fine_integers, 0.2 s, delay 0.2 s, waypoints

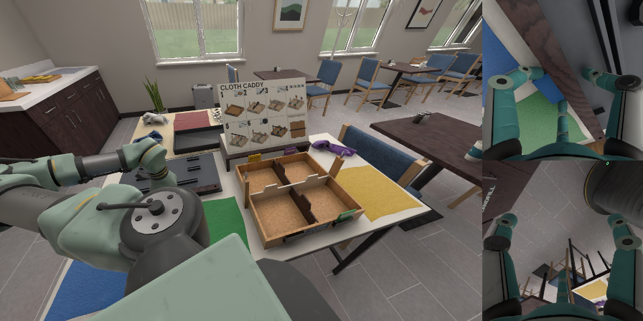R 334 -406 241, 0 0 -100, 0 100 0, 142, tips 0 -82 147, 71 41 147, -71 41 147. L 42 545 17, 1 6 -100, 27 96 6, 67, tips 0 41 143, 36 -21 144, -36 -20 143. Base. Head 58 40. Camera 66 72 543, 41 65 -64, 85 -53 0
33439,-40631,24122,4,-31397,-23,14210,0,-8182,14668,7069,4080,14675,-7070,4080,14674,4238,54510,1749,4242,31052,963,6672,0,4110,14306,3634,-2062,14355,-3575,-2047,14285,0,0,0,10122,6987

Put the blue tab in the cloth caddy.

33458,-40614,24127,7,-31406,-28,14210,0,-8180,14669,7068,4079,14675,-7068,4079,14675,4095,53907,1677,4237,31046,1034,5259,0,4125,14274,3024,-1963,14252,-3074,-1976,14226,0,-19,-4,10116,6987
